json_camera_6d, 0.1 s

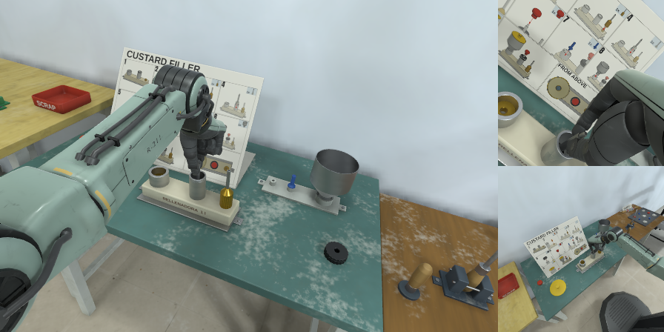R -121 -3 678, -11 80 58, 24 -55 80, 0, tips 21 43 149, 23 67 151, 8 54 76, -14 52 67. Camera 545, 11 -81 -58
{"arm": {"position": [-0.121, -0.003, 0.678], "rotation": [-0.964, -0.232, 0.133, 0.242, -0.546, 0.802], "gripper": 0.000, "thumb": [0.021, 0.043, 0.149], "index": [0.023, 0.067, 0.151], "middle": [0.008, 0.054, 0.076], "ring": [-0.014, 0.052, 0.067]}}

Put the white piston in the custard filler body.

{"arm": {"position": [-0.121, -0.001, 0.679], "rotation": [-0.965, -0.229, 0.130, 0.238, -0.547, 0.803], "gripper": 0.000, "thumb": [0.021, 0.046, 0.148], "index": [0.023, 0.064, 0.150], "middle": [0.008, 0.054, 0.076], "ring": [-0.014, 0.052, 0.067]}}
